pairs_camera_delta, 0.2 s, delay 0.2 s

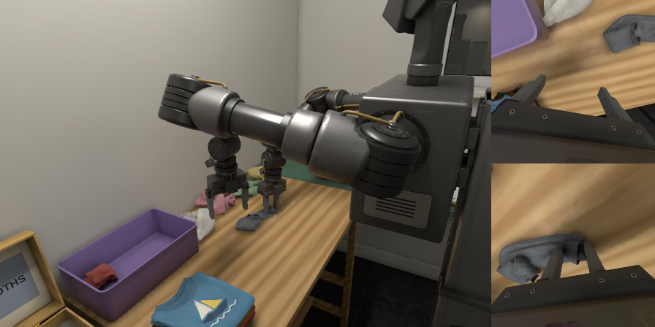R 99 181 1280, -3 95 32, 80 -17 57, 39. L -52 143 994, 4 93 38, 90 -20 40, 100. Base. Camera 662, -4 -93 -37

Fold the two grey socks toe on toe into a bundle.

R: position x=-6 y=+3 z=-4 grip=-6 | L: position x=+0 y=+0 z=+0 | base forward=+0 left=+0 turn_left=+0.0
